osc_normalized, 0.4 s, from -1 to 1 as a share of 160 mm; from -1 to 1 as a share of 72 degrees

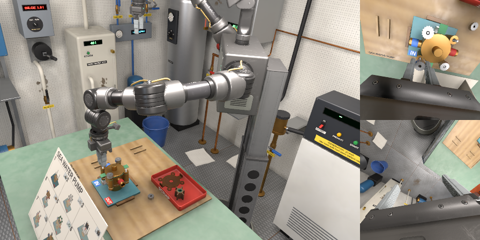R 573 -242 543, 0 0 -100, 0 100 0, 110. L 588 408 152, 0 0 -100, -68 73 0, 25. Base. Camera 235 1295 909, 4 -86 -51, -99 -9 7

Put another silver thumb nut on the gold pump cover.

[0.000, 0.000, 0.000, 0.000, 0.000, 0.000, -1.00, -0.004, -0.009, -0.016, -0.004, -0.006, 0.001, 1.00, 0.000, 0.000, 0.000]
